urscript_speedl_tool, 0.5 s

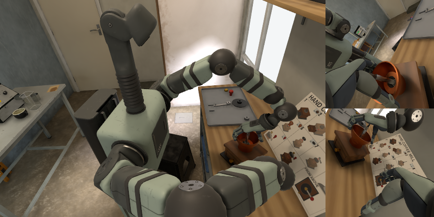R 299 606 325, 1 100 0, 77 -1 64, 81, tips 13 -10 103, 18 89 104, 3 90 105, -11 90 102. L 297 628 554, -1 100 0, 93 1 -37, 81, tips 12 17 101, 18 -94 102, 3 -90 105, -10 -86 102. Base. Camera 780, -7 61 79, 99 12 0

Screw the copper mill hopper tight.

speedl(in_tool([0.000, 0.000, 0.000, 0.00, 0.00, 0.00]), a=5) # right
rq_move(0) # right
set_thumb([0.000, 0.000, 0.000]) # right
set_index([0.000, 0.000, 0.000]) # right
set_middle([0.000, 0.000, 0.000]) # right
set_ring([0.000, 0.000, 0.000]) # right
speedl(in_tool([-0.002, 0.000, -0.003, -0.01, -0.01, -1.28]), a=5) # left
rq_move(0) # left
set_thumb([0.000, 0.013, -0.008]) # left
set_index([-0.001, -0.018, -0.016]) # left
set_middle([0.000, -0.017, -0.012]) # left
set_ring([0.000, -0.025, -0.012]) # left
set_base([0.000, 0.000, 0.000])
